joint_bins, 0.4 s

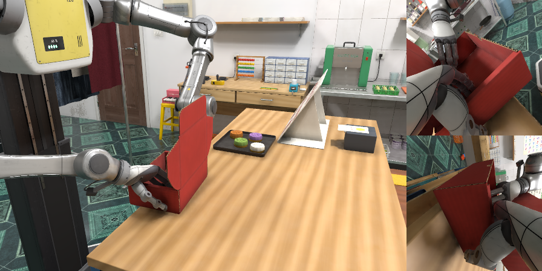R joints 16 44 -63 106 14 -19 -30, 532 -110 881, 68 10 -73, -7 99 7, 27, tips 15 29 134, 25 73 135, 7 72 135, -11 74 131. L joints 66 45 -113 103 59 -10 -9, 513 95 869, 10 0 -100, 6 100 0, 66, tips 12 -10 134, 25 -92 135, 6 -91 135, -12 -92 131. Torso joints 914. Base. Camera 943 -759 1366, -38 85 -35, 91 41 -1

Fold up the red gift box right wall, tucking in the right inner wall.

123 122 132 127 113 119 123 42 128 133 128 128 124 128 128 123 128 128 123 128 128 128 128 128 128 128 128 155 128 128 128 128 128 128 128 128 128 128 128 128 128 128 128 128
